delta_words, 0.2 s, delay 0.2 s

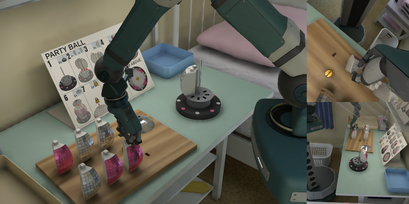R -97 694 883, -30 87 38, 65 48 -59, 0, tips 16 41 121, 17 69 108, 6 44 75. Base. Camera 833, -1 55 84, 100 1 0

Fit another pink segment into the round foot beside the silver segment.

R down 9 tipaway 0 open 2t500498501i500500500m500500500 B500500500
